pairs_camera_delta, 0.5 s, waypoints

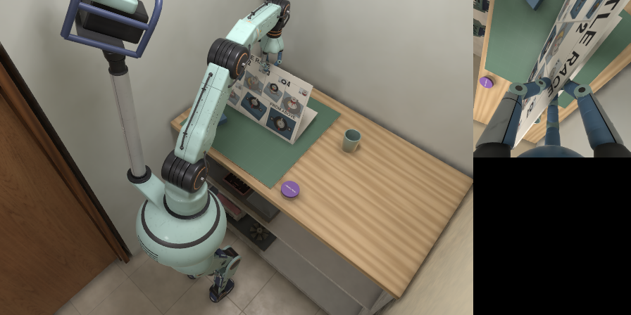R 129 -369 1499, -6 64 76, 65 -55 52, 3, tips 0 -11 147, 7 6 147, -7 6 147. Base. Camera 1281, 0 -59 -81

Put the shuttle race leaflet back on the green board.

position x=+36 y=-22 z=+41 rotation rx=+7.2 ry=+5.0 rz=-3.6 grip=+56 thumb thumb_x=+0 thumb_y=-23 thumb_z=-1 index index_x=+26 index_y=+13 index_z=-2 middle middle_x=-31 middle_y=+15 middle_z=-2 | base forward=+0 left=+0 turn_left=+0.0
